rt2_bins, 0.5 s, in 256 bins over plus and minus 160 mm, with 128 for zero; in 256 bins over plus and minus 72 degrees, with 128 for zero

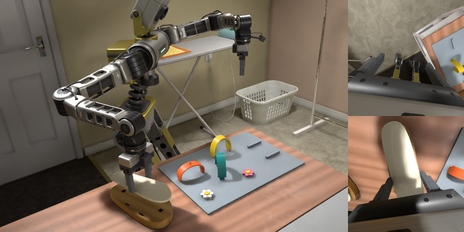R 165 -589 95, 0 0 -100, 37 93 0, 73. L 456 99 248, 0 0 -100, 0 -100 0, 110. Base. Camera 501 -1389 733, -23 87 -43, 97 22 -7

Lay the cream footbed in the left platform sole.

0 122 124 106 129 128 121 108 128 128 128 128 128 128 0 128 128 128
